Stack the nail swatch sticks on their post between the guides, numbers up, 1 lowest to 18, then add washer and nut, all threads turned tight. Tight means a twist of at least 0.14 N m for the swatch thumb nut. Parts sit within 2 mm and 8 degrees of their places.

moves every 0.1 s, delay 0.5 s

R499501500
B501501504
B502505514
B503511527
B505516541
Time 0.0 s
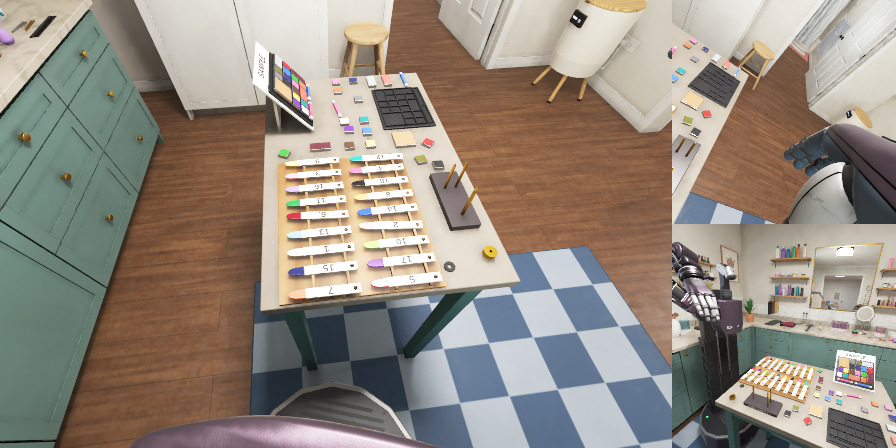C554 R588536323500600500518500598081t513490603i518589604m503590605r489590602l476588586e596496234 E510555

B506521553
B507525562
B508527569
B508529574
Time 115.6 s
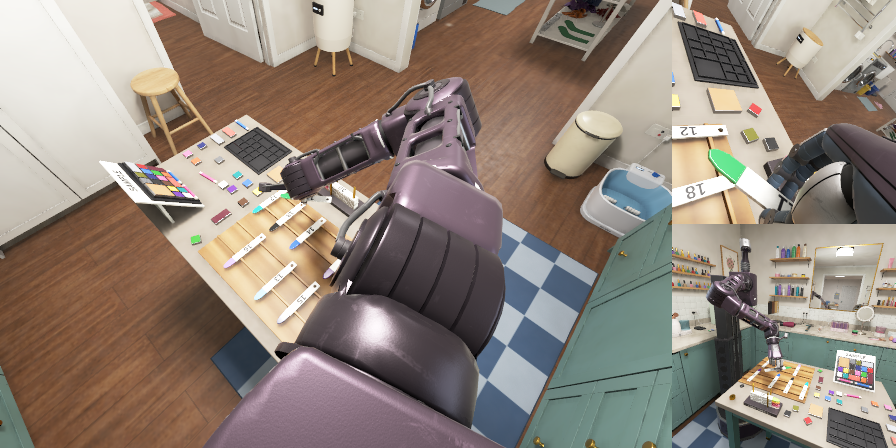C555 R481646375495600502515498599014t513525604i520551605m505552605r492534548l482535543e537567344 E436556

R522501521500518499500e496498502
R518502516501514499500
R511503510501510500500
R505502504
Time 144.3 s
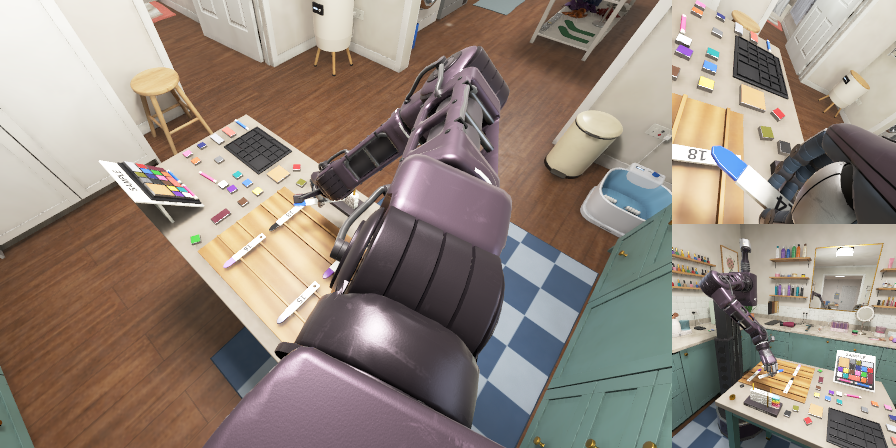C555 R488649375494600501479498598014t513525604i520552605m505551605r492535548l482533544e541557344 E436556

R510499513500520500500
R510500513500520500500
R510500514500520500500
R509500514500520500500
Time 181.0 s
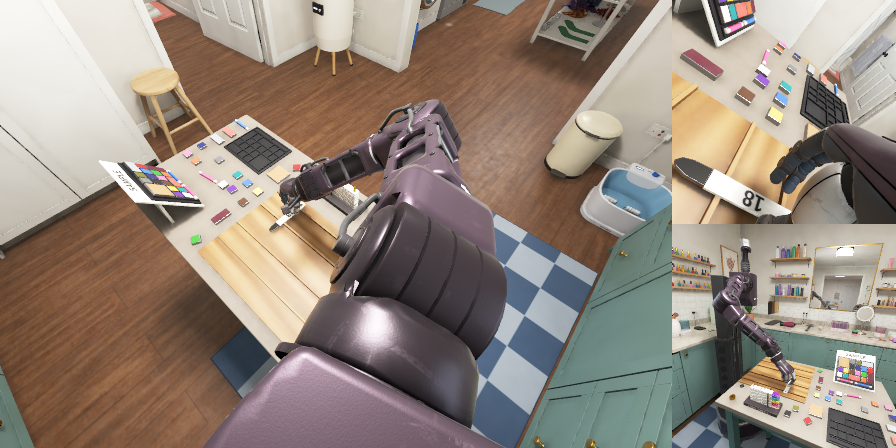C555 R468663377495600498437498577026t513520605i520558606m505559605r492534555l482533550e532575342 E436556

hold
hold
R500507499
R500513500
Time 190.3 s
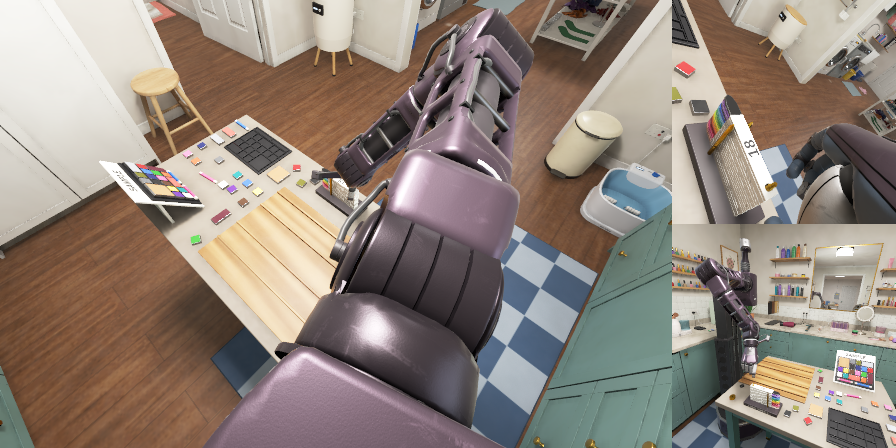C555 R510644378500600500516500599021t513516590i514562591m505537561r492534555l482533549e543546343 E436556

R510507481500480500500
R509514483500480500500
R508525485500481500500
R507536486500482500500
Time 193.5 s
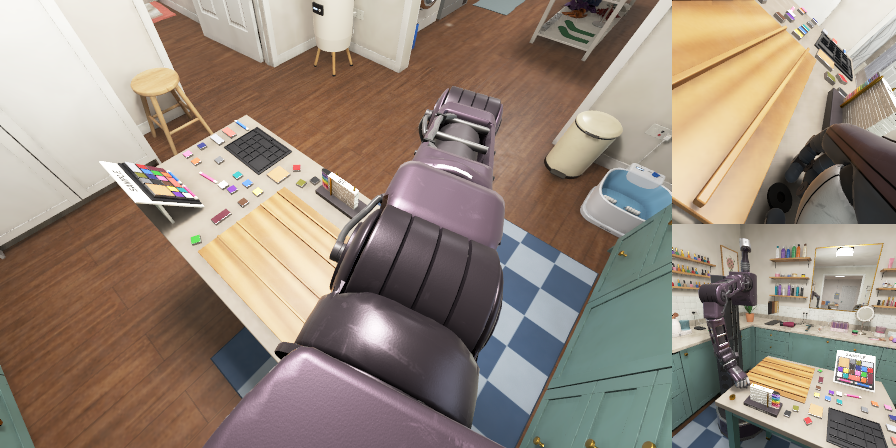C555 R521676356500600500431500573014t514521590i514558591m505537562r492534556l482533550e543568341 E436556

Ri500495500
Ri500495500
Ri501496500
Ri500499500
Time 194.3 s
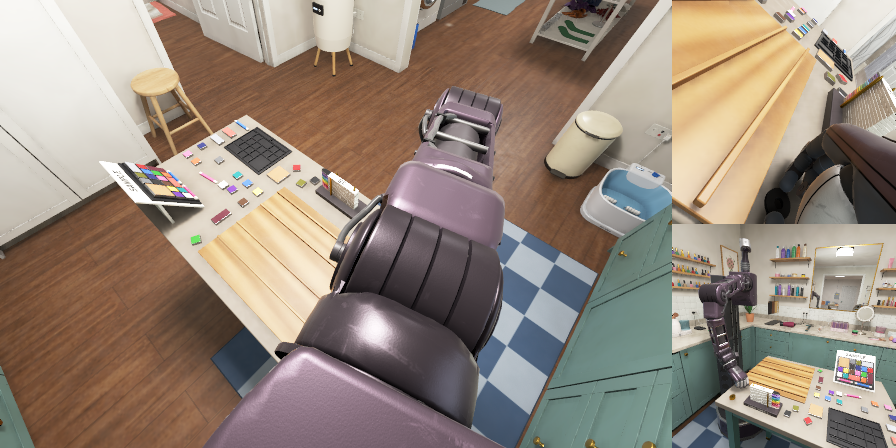C555 R521676356500600500431500573012t514518590i515549591m505537562r492534556l482533550e543568341 E436556

R500496500m500500497r500500498l501500498
R500492500501502500500r500500498
R500487500501504500500m500500497r500500498l500500498
R499484501500508500500
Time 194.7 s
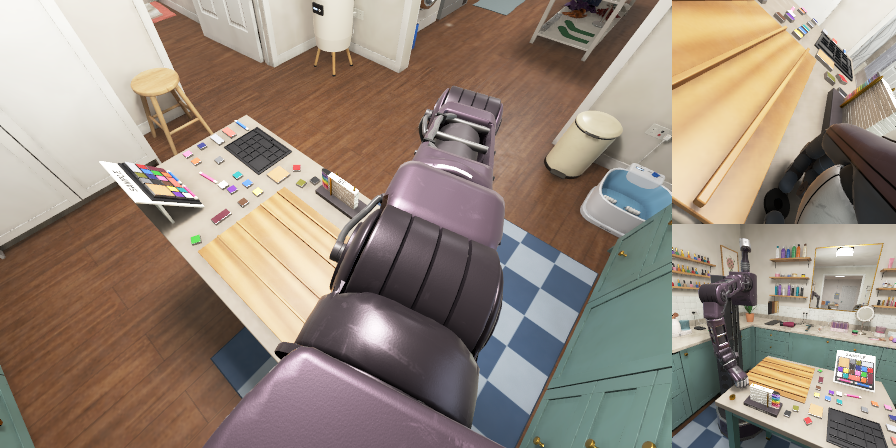C555 R521676356500600500431500573011t514519590i515548592m505537562r492534555l482533550e543568341 E436556

R498483502500514500500m500500498r500501498l500500498
R498482502500518500500
R499482503500519500500
R499482503500519500500
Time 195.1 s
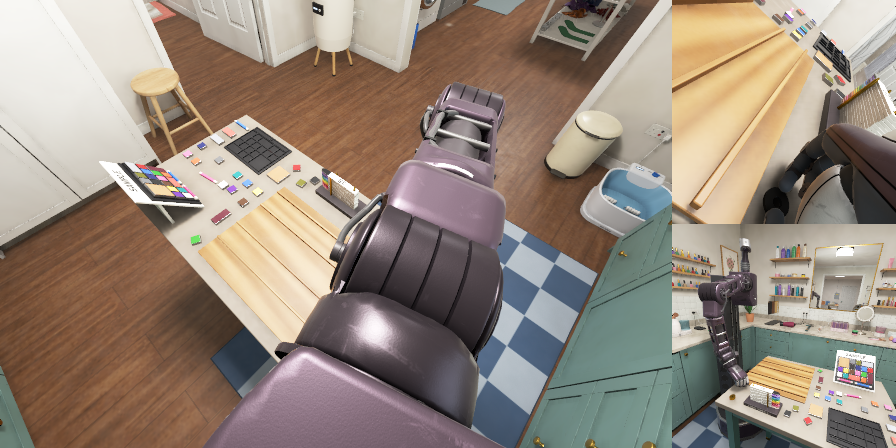C555 R521674356500600500432500573010t514520591i515549592m505537558r492534552l483533547e543566341 E436556

R499482502500519500500m500501499r500501499l500501499
R499482502500519500500
R499482503500519500500
R499482503500519500500
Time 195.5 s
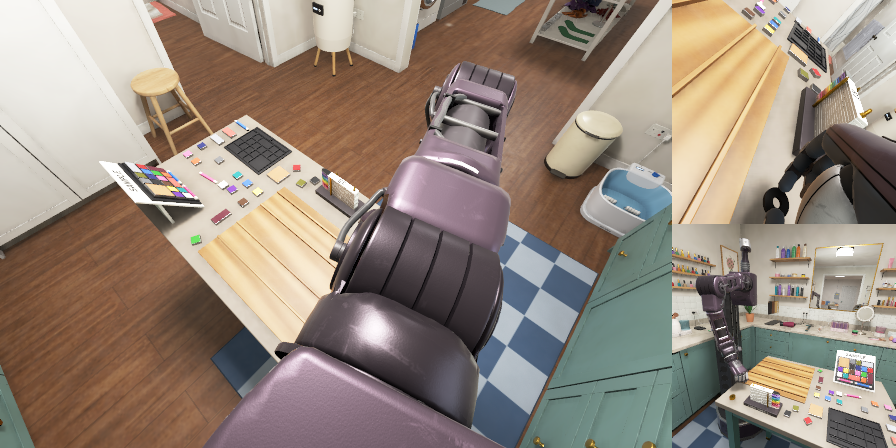C555 R521667357500600500446500584010t514520591i515549592m505537555r492534550l482533545e544559342 E436556

R498482503500519500500
R498483503500519500500
R498484504500519500500
R497487509500519500500
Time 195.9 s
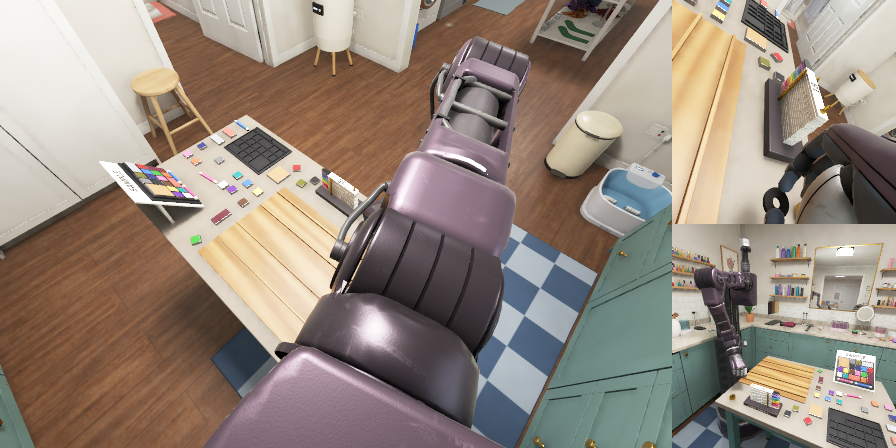C555 R521660358500600500468500595010t514520591i515549592m505537555r492535549l482534544e545553342 E436556

R495491514500519500500
R494496520500519499500
R492500524500520499500
R491502526500520500500
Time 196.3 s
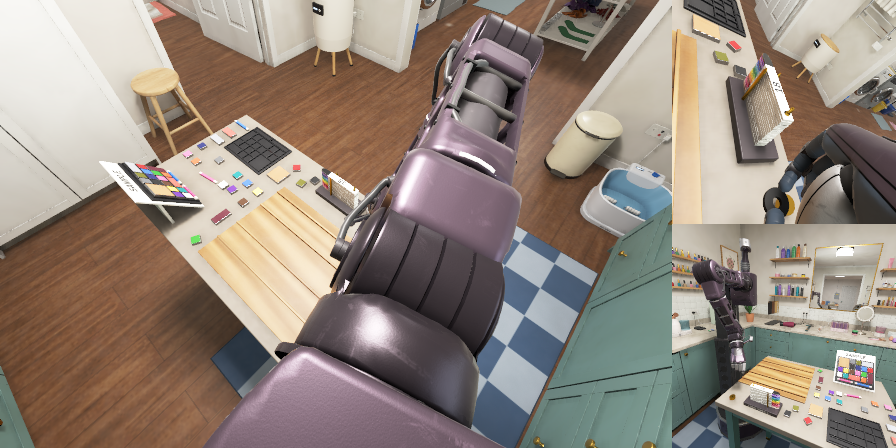C555 R520651360500600500498500600010t514520591i515549592m505538554r492535549l482534544e545547342 E436556

R490502526500519500500
R490502527501519500500
R491502527501519500500
R492503523500517500500
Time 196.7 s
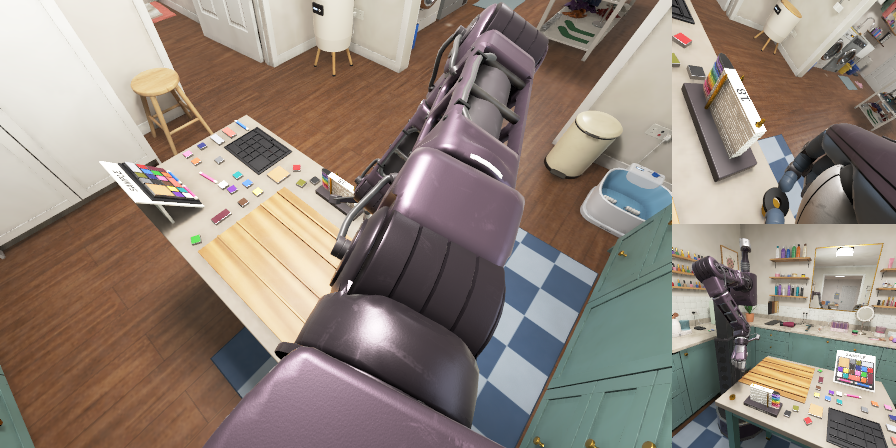C555 R519647364500600500522500598010t514520591i515549592m505538554r492535549l482534544e545546343 E436556

R494505517500513500500
R496505511500508500500
R498502505501504500500
hold
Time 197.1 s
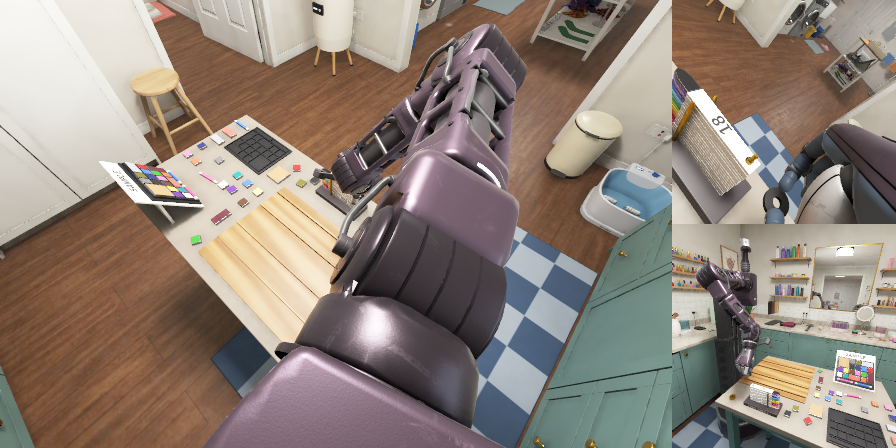C555 R514648377500600500551500586010t514520591i515549592m505538554r492535549l482534544e542552344 E436556

hold
hold
R503503500502500501500
R504506500503500502500
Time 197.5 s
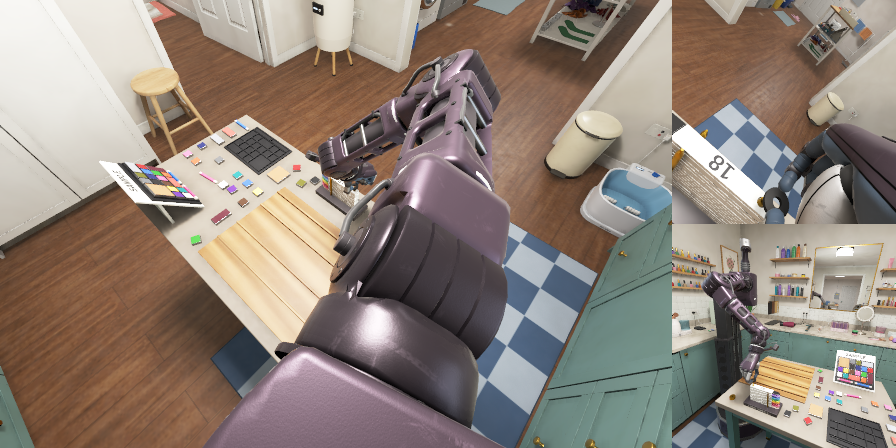C555 R512649384500600499566501575010t514520591i515549592m505538554r492535549l482534544e539559344 E436556

R503509500
R501510499501500501500
R500509499
R500508499
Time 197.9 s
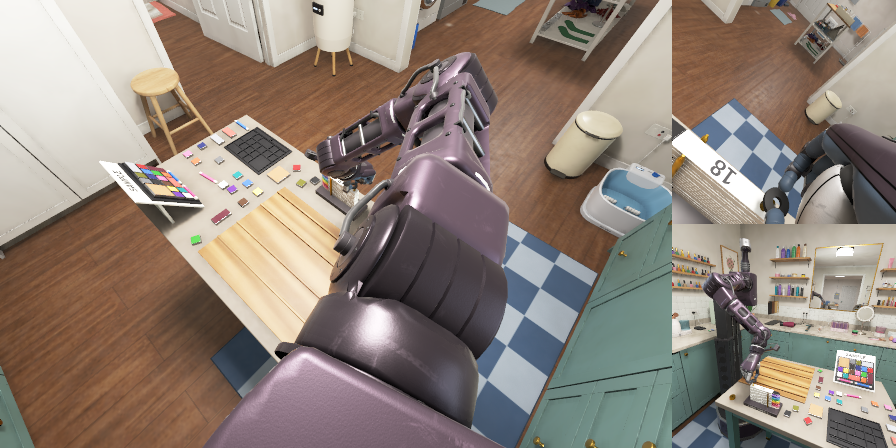C555 R512649385500600500568500573010t514520591i515549592m505538554r492535549l482534544e539559344 E436556

R500505499
hold
hold
R500500499t499501499i500497498
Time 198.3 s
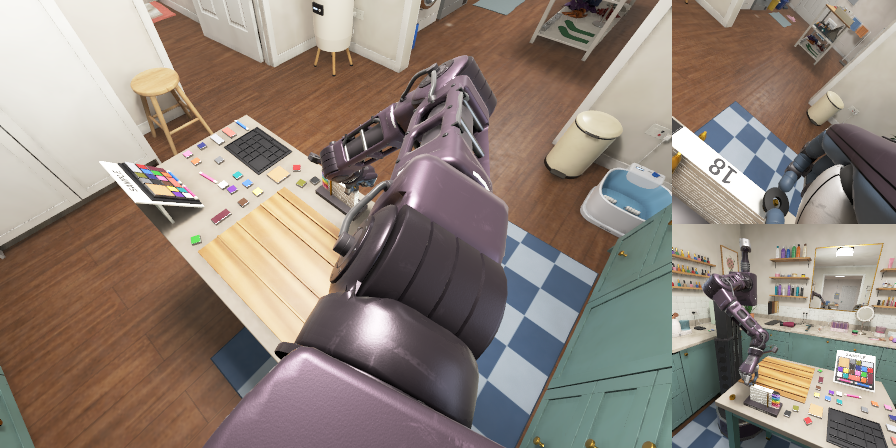C555 R513652386498600503568499573010t514520591i515549592m505538554r492535549l482534544e538561344 E436556

Rt499500500i500499500
R500499499t500498500i500502500
R500496499t500495500i500505500
R500482499499500499500t499492500i498515499m500499502r500500502l500500501
R500470499497500498500t499496500i498513499m500499504r500499504l500498502
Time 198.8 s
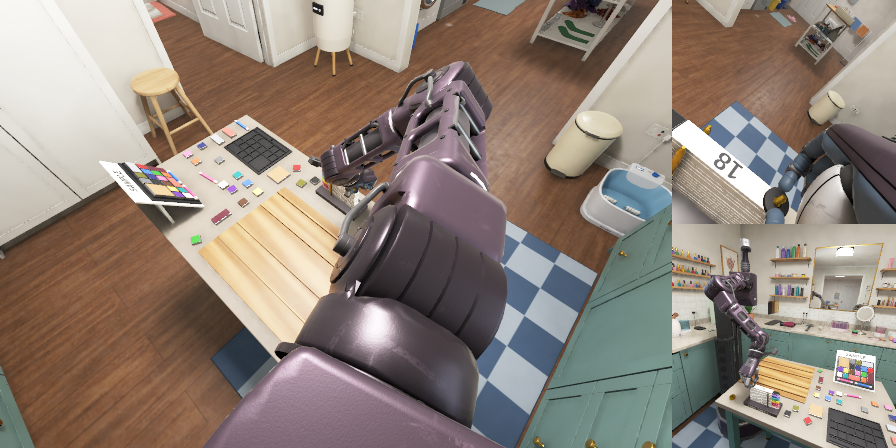C555 R513654386498600503568499573010t514520591i515549592m505538554r492535549l482534544e538562344 E436556

R500476499t500500499m500499506l500499504
R500490499499500499500i500502500m500500505r499500503
Rt500502500m500500504r500500502l500500502
Rr500500502l500500501
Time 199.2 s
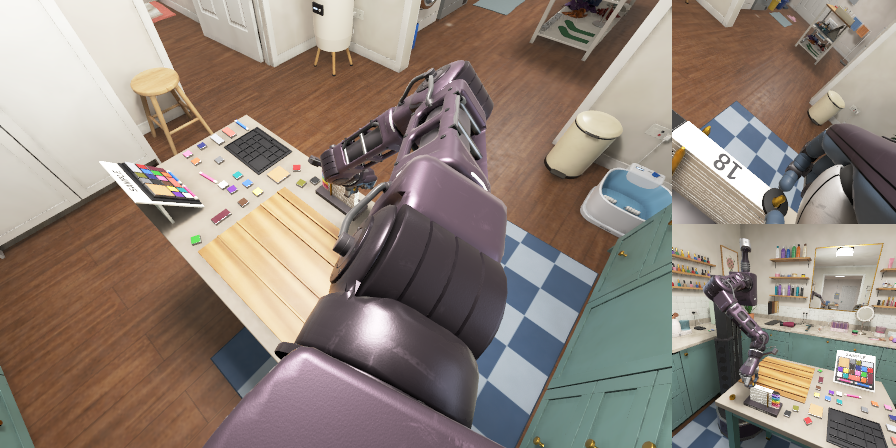C555 R513654386498600503568500573012t514519591i515549592m505538554r492535549l482534544e538562344 E436556

Rl500500501
Rt500500501i500501501m500500501
Rt501496506i500507508m499501510
Rt502487512i501517513m499512530r500500501l501500501
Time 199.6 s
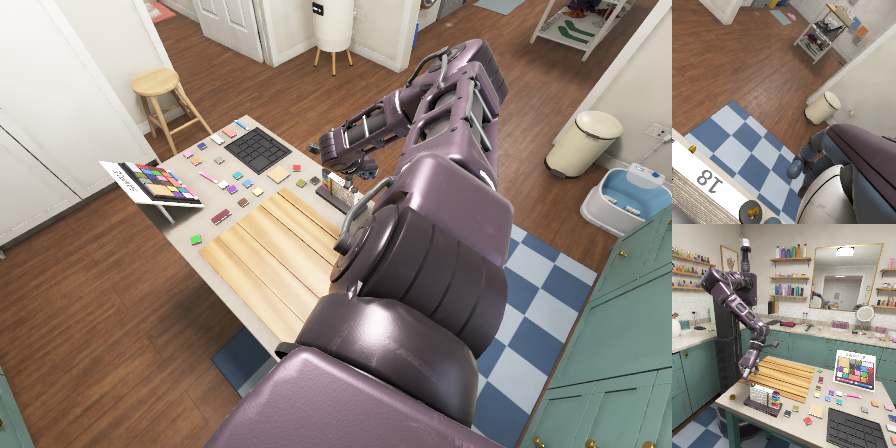C555 R513645386500600500568500573022t513515591i513563591m505536559r492534552l482533547e540555344 E436556

Rt500478512i505522511m499531540
Rt501478506i504518504m501549532r500499501
Rt498487501i504506501m501538515l500500501
Rt498494499i503503499m501524502
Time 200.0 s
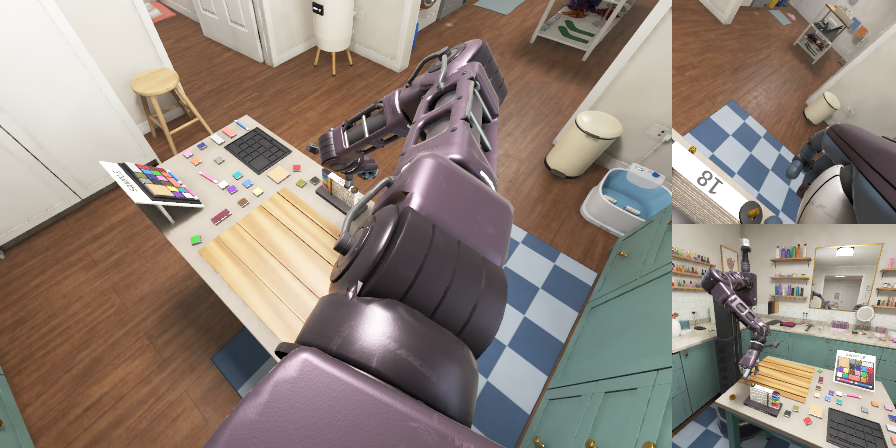C555 R513644386500600500568500573021t513516591i514563593m505536562r492534554l482533549e540556344 E436556

Rm500511499
hold
R501501499500499500500t500505501i500494501m500494500
R506500496500496500500t500511501i500485501m500488500
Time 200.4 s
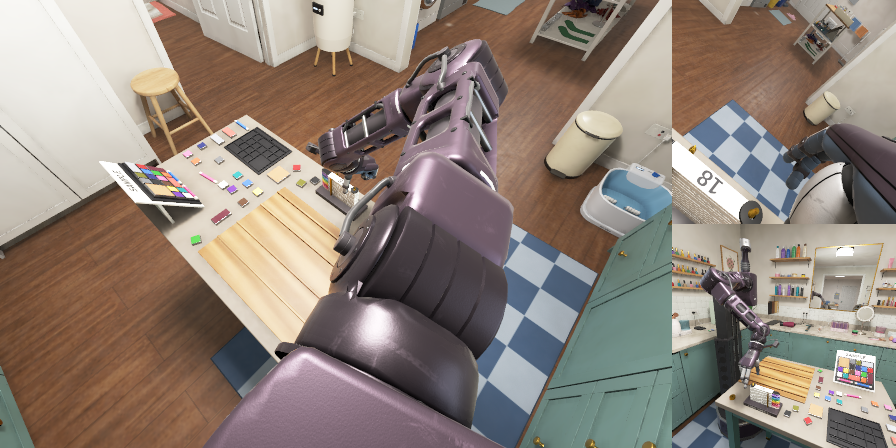C555 R513645386500600500568500573074t514493604i517588605m505573606r492534555l482533549e540556344 E436556

R513500492500492500500t500515501i500485501m500488500
R521500488500488500500t500512500i500488500m500488500
R526501484500485500500t500511500i500489500m500488500
R528504483500483500500t500506500i500496500m500489500
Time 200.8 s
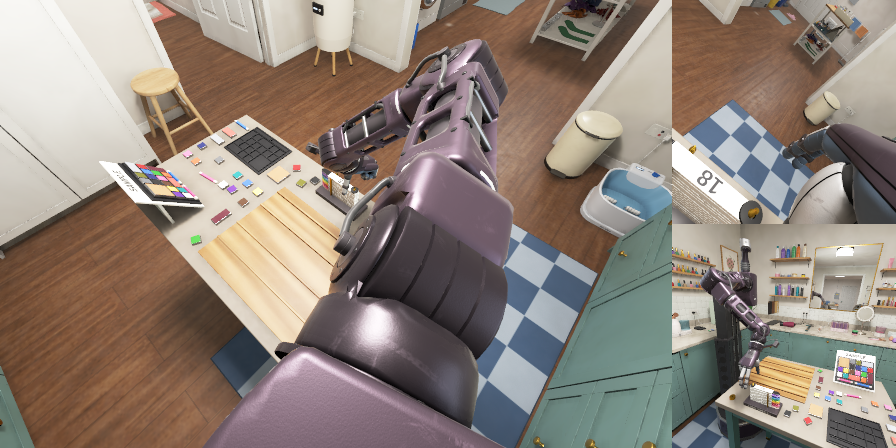C555 R513645386500600500568500573081t512490603i520589604m505589605r492533556l482533550e540556344 E436556

R528509483500483500500t500506500i500495500m500495500
R523520485500485500500t500504500i500497500m500497500
R518532488500488500500t500504500
R512539492500491500500m500497500
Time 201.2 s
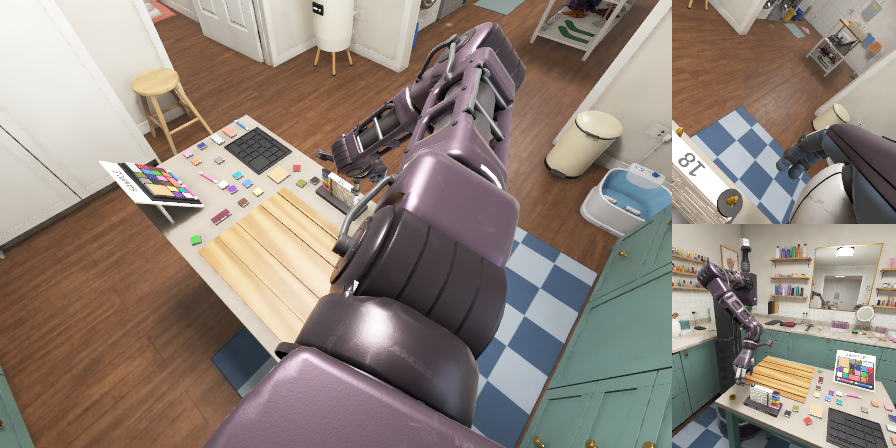C555 R517645383500600500560500580058t513504605i520573605m505576605r492533556l482533550e543551343 E436556

R507540495500494500500t501507499i500496499m500495499r500500498l500500498
R504535497500496500500t500501500i500499500m501500500r500501500l501500500
R503527497i500501500m500502500l500500501
R502515498500499500500r500500501l500500501
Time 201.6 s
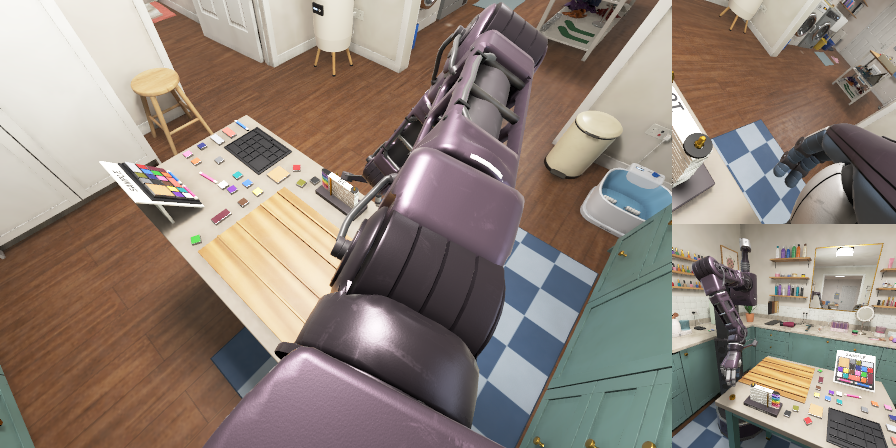C555 R529650376500600500538500593041t513512605i520565606m505566605r492533556l482533550e545545343 E436556

R501506499i500501500m500501500
hold
hold
hold
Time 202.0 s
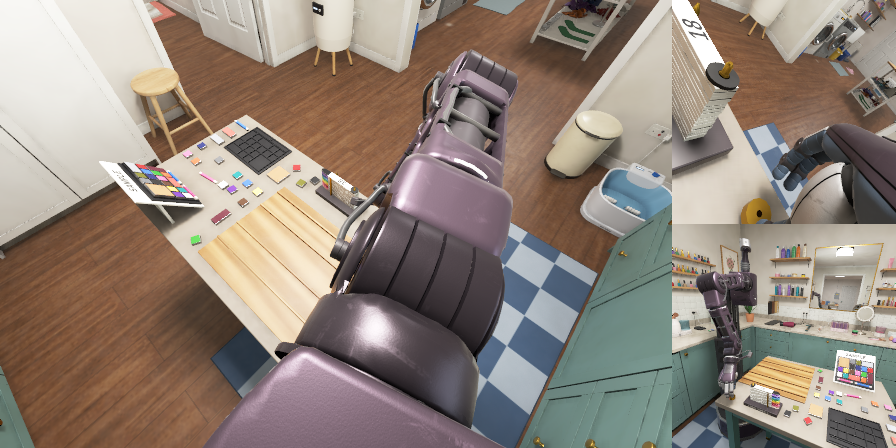C555 R532665374500600500530500595034t513516604i520563605m505563605r492534555l482533549e543558342 E436556

hold
hold
R499500500
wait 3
R500507499t500506500i500495500m500495500
R500513498
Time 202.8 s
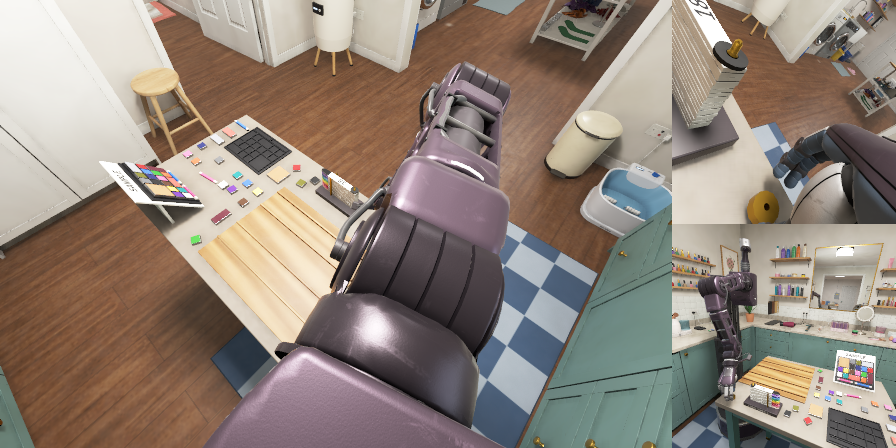C555 R533668374500600500529501596037t513514605i520565605m505565605r492534556l482533550e543561342 E436556

R500513498i500495500m500495500
R500507499t500505500i500495500m500495500
R500503499t500504500i500495500m500495500
Rt500505500i500495500m500495500
Rt500505500i500495500m500497500
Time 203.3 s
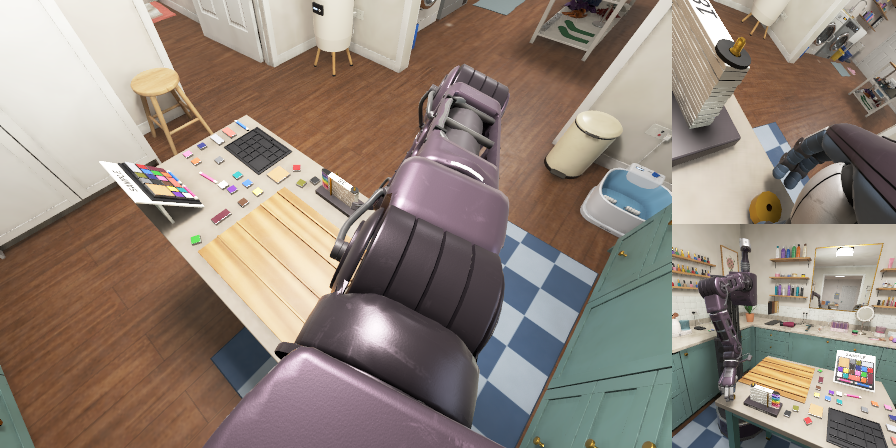C555 R532669375500600500529500596033t513517605i520562605m505562605r492534556l482533550e542562342 E436556

Rt500501500i500499500m500499500
Rt500506498i500498499m500497499r500500499
Rt501511497i499496499m500495498r500500498l500500498
Rt501513496i499494498m500494497r500500497l501500498
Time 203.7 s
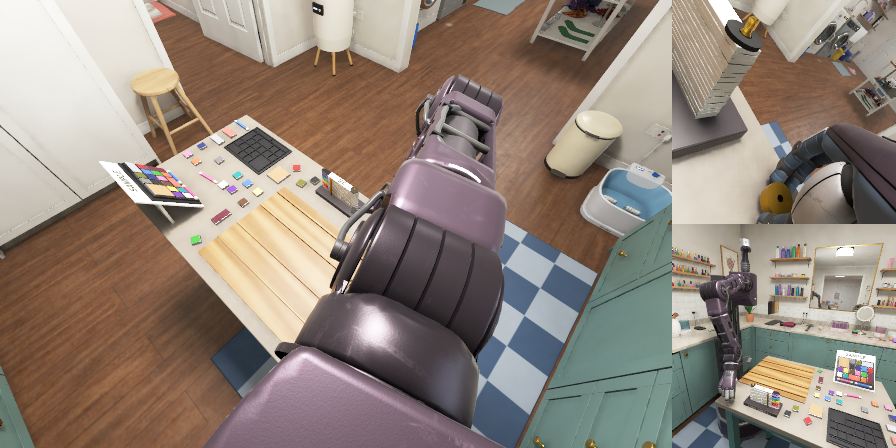C555 R532672374500600500529500596022t513522605i520556605m505557605r492534556l482533550e542565342 E436556

R500499500
R500491500501498500500t501509498i499496499m499495498r500500498l501500498
R499481500501496500500r500500498
R498475500500490500500r500500498l500500498
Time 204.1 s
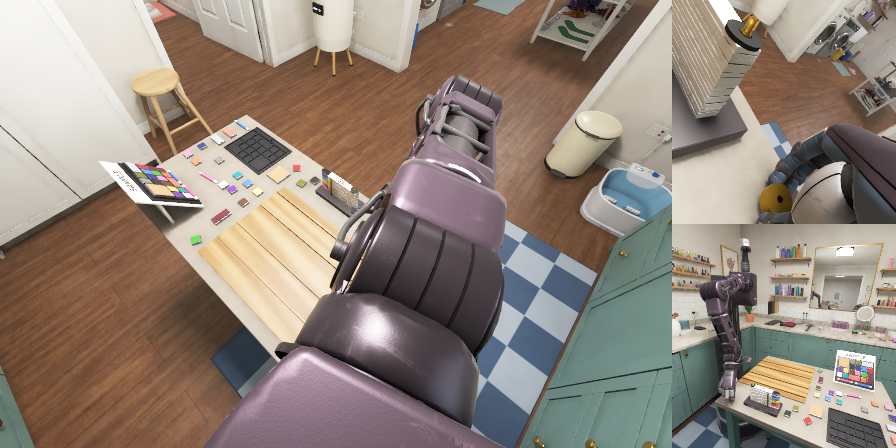C555 R532672374500600500529500596020t513523605i520555605m505556606r492534555l482533550e542565342 E436556

R497474501500485500500m500495499r500500498l500500498
R497474501500482500500
R497474501500481500500r500500498l500500498
R497475501500481500500
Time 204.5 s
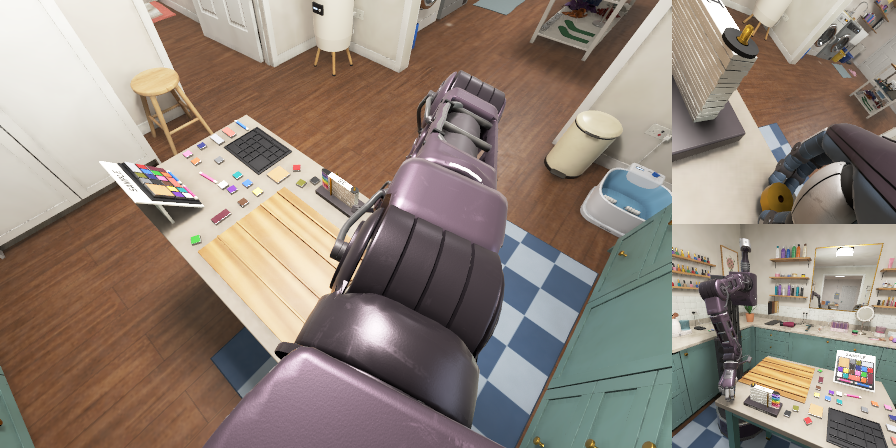C555 R532669374500600500527500596019t513524604i520555605m505556605r492534552l483533547e542564342 E436556

R496475501500481500500e506470496
R495476501500481500500t500509498r499501499l500501499e508472494
R494477502500481500500
R490482504500481500500
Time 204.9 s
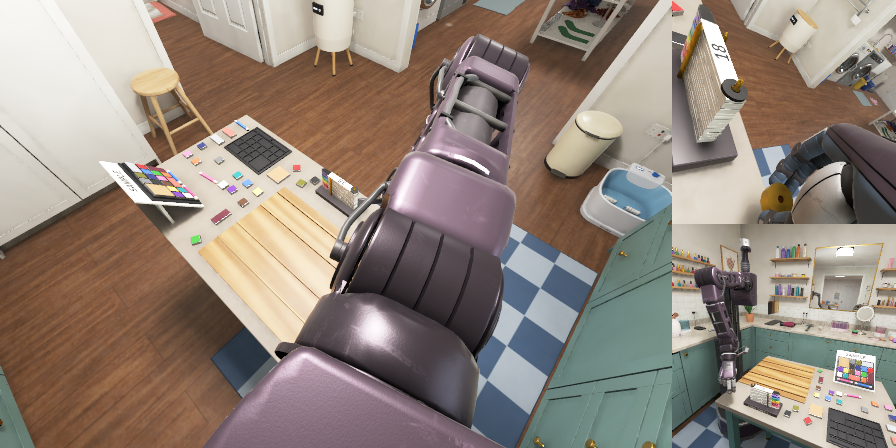C555 R531660375500600500510500599019t513524605i520555605m505556605r492533550l482533545e544553343 E436556

R485487507500481500500
R479494511500481500500r500501499l500501499
R475498513500481500500e507505497
R472502514500481500500e508511497
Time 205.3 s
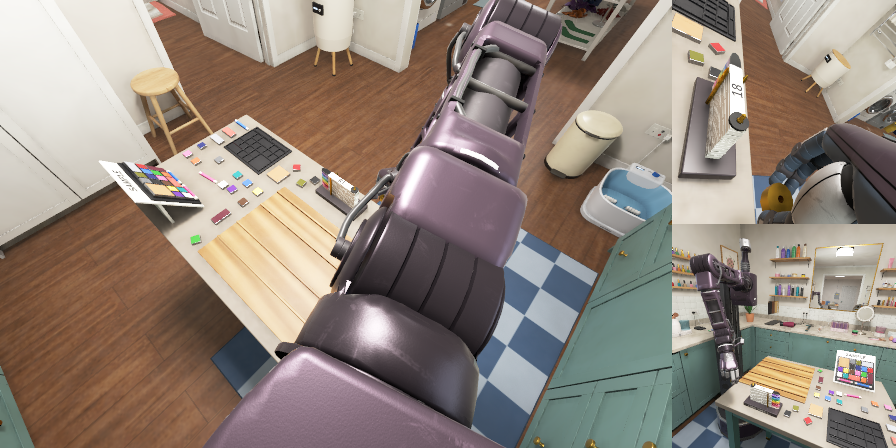C555 R529648376500600500479500598019t513524605i520555605m505555606r492534549l482533544e546542341 E436556

R472502514500482501500e507516498
R477504511500485500500e505516499
R483506507500489500500
R490504503
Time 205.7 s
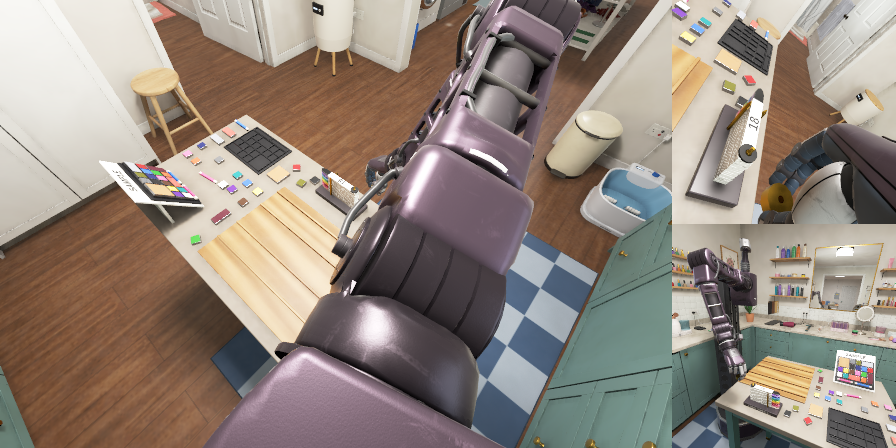C555 R523643380501600500453500589019t512524605i520555605m505556606r491535548l482534543e548538340 E436556

R496502501
hold
hold
hold
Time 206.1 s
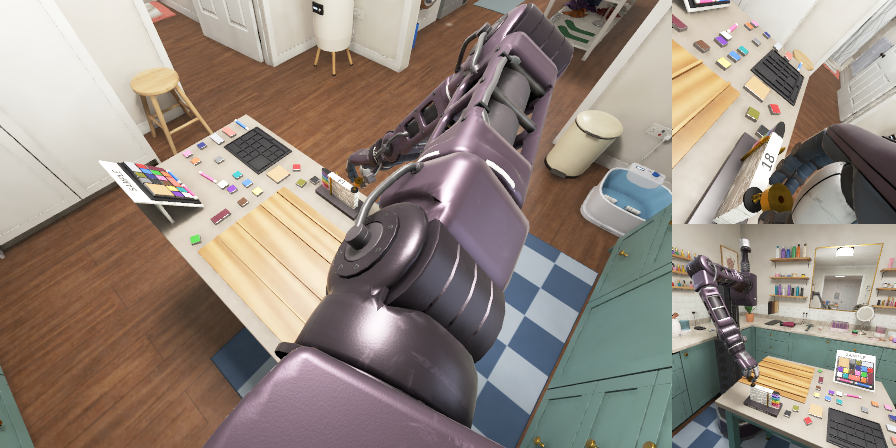C555 R512644385501600500434500575019t512524605i520555605m505556606r491535547l482535543e550545339 E436556

R500502497
R501504496
R500504497501499500500
R500504499
R500505499500500500500
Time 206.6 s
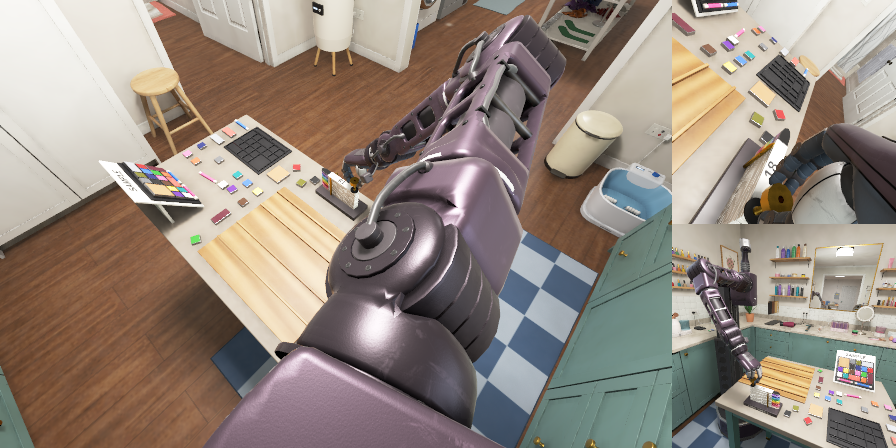C555 R511645385500600500432500573019t512524605i520555605m505556606r491535547l482535543e550547340 E436556

R500506499
R499505499
hold
R500501499
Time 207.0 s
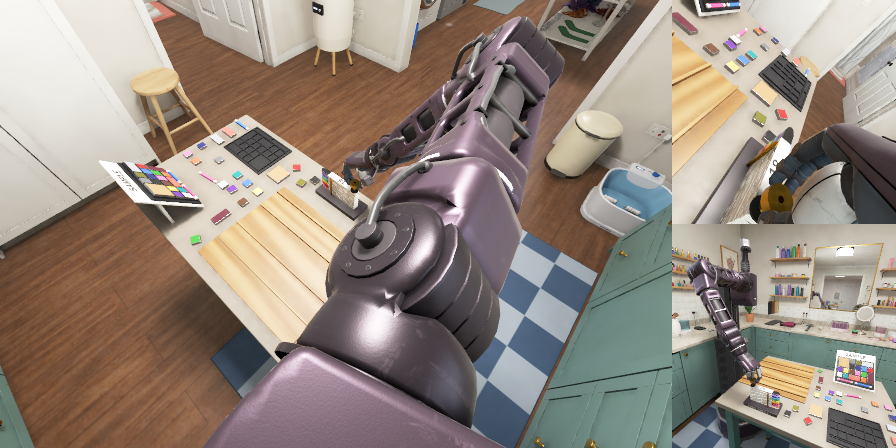C555 R511646385500600501431500573019t512524605i520555605m505556606r491535547l482535543e550548340 E436556

hold
hold
hold
hold
